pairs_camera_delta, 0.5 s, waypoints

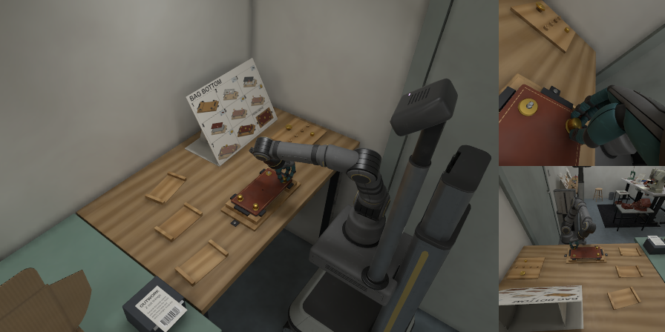R 127 44 1414, -1 76 65, 84 -35 42, 11, tips 9 26 104, 21 51 106, 5 50 105. Base. Camera 1006, 1 -76 -65

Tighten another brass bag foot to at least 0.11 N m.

position x=+0 y=-1 z=+2 rotation rx=+0.3 ry=-22.6 rz=-19.0 grip=+11 thumb thumb_x=+2 thumb_y=-5 thumb_z=+0 index index_x=-1 index_y=+6 index_z=+0 middle middle_x=+0 middle_y=+6 middle_z=+0 | base forward=+0 left=+0 turn_left=+0.0
